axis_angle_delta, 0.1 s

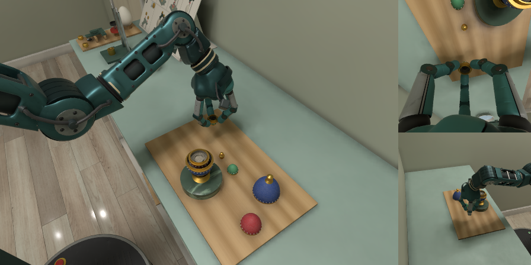R 590 80 95, 1 0 -100, -77 64 0, 25, tips 0 -20 152, 19 11 153, -17 10 152. Camera 384 -350 557, 24 63 -74, 91 -41 -6

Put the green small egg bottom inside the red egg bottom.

position: -2.7 -3.5 2.7; rotation: 0.05 0.31 -0.95 1.6; gripper: 1.0; thumb: 0.0 0.4 -0.1; index: -0.5 -0.3 -0.2; middle: 0.6 -0.3 -0.3
